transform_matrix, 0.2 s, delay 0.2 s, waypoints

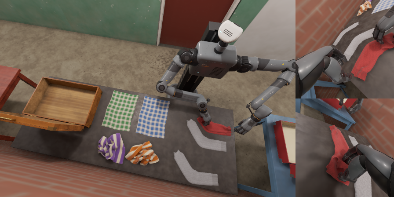R 429 76 787, 3 4 -100, 73 68 5, 44, tips 17 17 124, 26 77 125, 6 77 125, -15 77 121. L 482 310 900, 0 0 -100, -87 48 0, 40, tips 17 -18 123, 26 -75 124, 6 -75 124, -15 -75 121. Base. Camera 830 -405 1999, -39 -4 -92, -16 99 3
right matrix: -0.678 0.734 0.031 0.429 0.735 0.677 0.039 0.076 0.008 0.049 -0.999 0.787; gripper: 0.044; thumb: 0.017 0.017 0.124; index: 0.026 0.077 0.125; middle: 0.006 0.077 0.125; ring: -0.015 0.077 0.121
left matrix: -0.485 -0.875 -0.002 0.482 -0.875 0.485 0.001 0.310 0.000 0.002 -1.000 0.900; gripper: 0.040; thumb: 0.017 -0.018 0.123; index: 0.026 -0.075 0.124; middle: 0.006 -0.075 0.124; ring: -0.015 -0.075 0.121
base: 0.000 0.000 0.000

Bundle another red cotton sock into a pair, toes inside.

right matrix: -0.680 0.733 0.031 0.430 0.733 0.679 0.038 0.076 0.006 0.048 -0.999 0.777; gripper: 0.045
left matrix: -0.485 -0.875 -0.002 0.482 -0.875 0.485 0.001 0.310 0.000 0.002 -1.000 0.901; index: 0.027 -0.075 0.124
